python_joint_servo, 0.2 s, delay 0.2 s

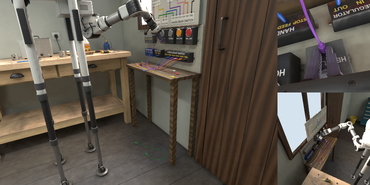R joints 59 108 -90 109 76 -65 65, 837 -36 1001, 58 -6 -81, 11 99 1, 11. Torso joints 616. Base. Camera -113 -1271 1061, 46 82 -33, 86 -50 -5
arm.servo_j([1.023, 1.890, -1.574, 1.899, 1.323, -1.141, 1.127])
arm.gripper.move(0.011)
torso.move(0.616)
base.move(0.000, 0.000, 0.000)

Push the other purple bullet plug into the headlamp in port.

arm.servo_j([1.022, 1.890, -1.574, 1.897, 1.324, -1.141, 1.125])
arm.gripper.move(0.024)
